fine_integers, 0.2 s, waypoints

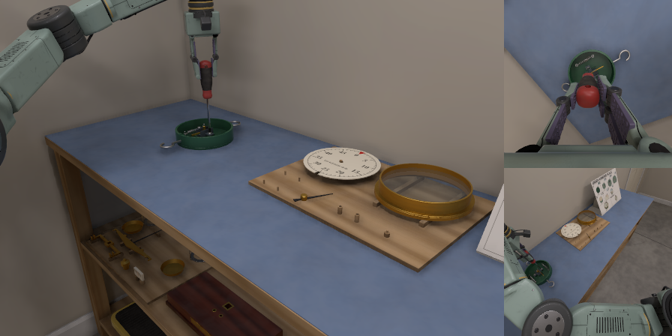R 816 190 204, 0 1 -100, -90 44 0, 31. Base. Camera 201 -767 444, 56 71 -42, 77 -63 -3
81608,18983,20361,-16564,26619,53,3115,0,0,0

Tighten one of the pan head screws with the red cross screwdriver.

81661,19249,20162,-9266,29971,15,2190,1,-6,0
